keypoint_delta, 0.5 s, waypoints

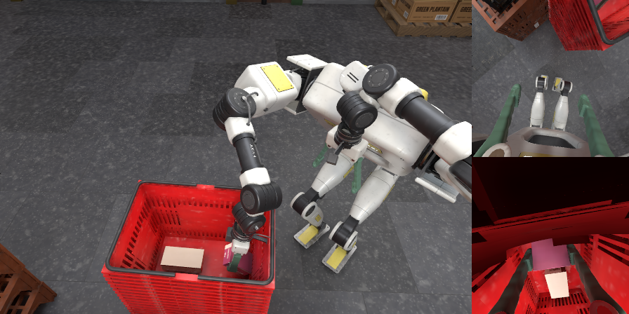R -6 960 472, -17 99 2, -10 0 -100, 70. L 303 701 605, 4 100 4, -68 0 73, 124. Camera 1669, 0 72 70, 100 0 0

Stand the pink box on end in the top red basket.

R498497500572501488573501497 L500500500
